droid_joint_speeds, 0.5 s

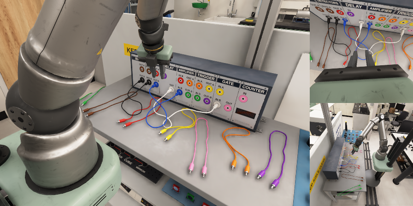R joints -110 -35 -93 135 -67 36 49, 455 34 1028, 37 9 -93, 25 -97 0, 24. Torso joints 571. Base. Camera -78 -336 1306, 69 50 -53, 59 -81 1

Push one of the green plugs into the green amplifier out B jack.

[0.55, -0.17, 0.74, 0.17, 0.30, 0.28, -0.38, 0.78, -0.001, 0.000, 0.000, 0.000]
